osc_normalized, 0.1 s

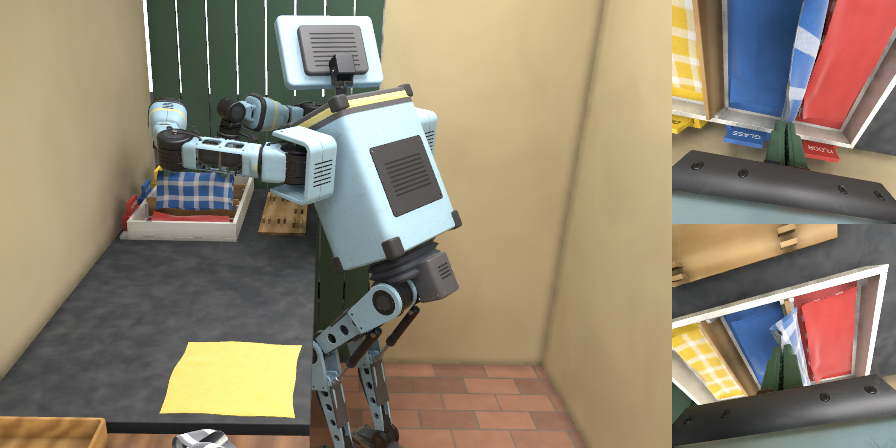R 485 160 961, 10 9 -99, -66 75 0, 2. L 621 288 960, 8 6 -99, -66 75 -1, 2. Base. Camera -1090 1438 1569, 60 -71 -36, -75 -66 3

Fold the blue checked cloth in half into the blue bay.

[0.000, 0.000, 0.000, 0.000, 0.000, 0.000, 1.00, 0.000, 0.000, 0.000, 0.000, 0.000, 0.000, 0.99, 0.009, -0.016, 0.000]
